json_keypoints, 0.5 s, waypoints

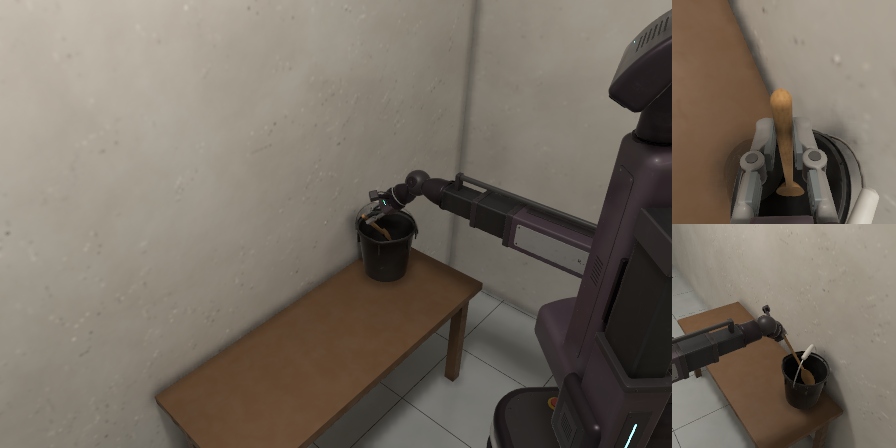R 532 588 294, 18 70 -69, 80 31 52, 11. Camera -810 659 1188, 83 2 -56, -1 -100 -4
{"arm": {"points": [511.0, 503.6, 377.3, 520.0, 582.8, 286.3, 544.9, 592.5, 302.5]}}

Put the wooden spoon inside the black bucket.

{"arm": {"points": [546.3, 507.6, 376.6, 557.9, 588.7, 287.9, 580.7, 593.8, 299.4]}}
